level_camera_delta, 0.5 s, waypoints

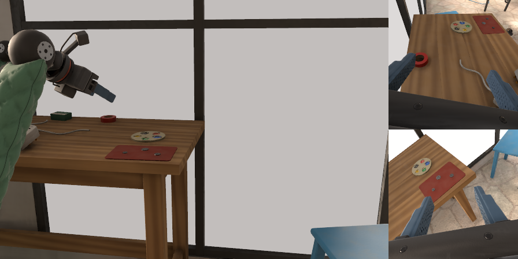R -232 166 958, 46 54 71, 79 12 -60, 63. L -597 193 1602, 86 41 -31, -40 15 -91, 110. Camera 1207, 0 26 97, 100 1 0

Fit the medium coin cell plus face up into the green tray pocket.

R546550597479515515479 L500500500500500500500
